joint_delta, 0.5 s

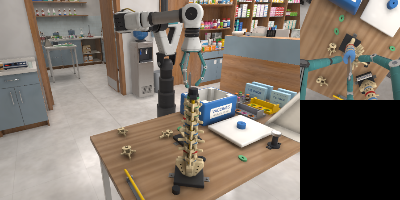R joints 93 53 -88 89 91 -94 42, 628 -369 296, 0 0 -100, 99 -11 0, 43, tips 0 -27 199, 25 14 200, -25 14 199. Torso joints 405. Base. Camera 1259 -1007 566, -78 52 -36, 56 83 -3

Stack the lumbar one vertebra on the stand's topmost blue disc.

R556553522502513437462514t500492500i506503500m494503500 B500500500
